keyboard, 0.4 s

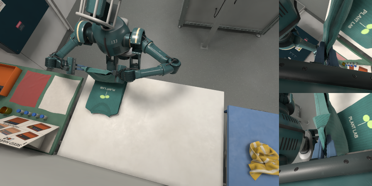R -431 811 504, 77 62 15, -19 45 -87, 8. L -228 812 460, -63 63 46, -20 44 -88, 7. Base. Camera 1886, -6 93 35, 100 6 0

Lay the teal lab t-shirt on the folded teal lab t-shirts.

R> a3 f16 s16 i2 x2 L> a3 f16 s16 i2 x1
